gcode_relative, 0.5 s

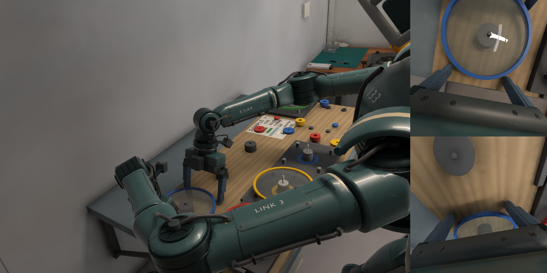R 523 101 885, 0 28 -96, -100 2 1, 110. L 524 258 886, 0 -28 -96, -100 0 0, 110. Base. Camera 17 674 1478, 56 -68 -48, -81 -58 -12

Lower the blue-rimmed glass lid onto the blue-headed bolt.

T1 G91 G1 X0.4 Y-0.2 Z-0.5 A0.0 B0.0 C0.0 S68.6
T2 G91 G1 X0.0 Y0.0 Z0.0 A0.0 B0.0 C0.0 S68.8
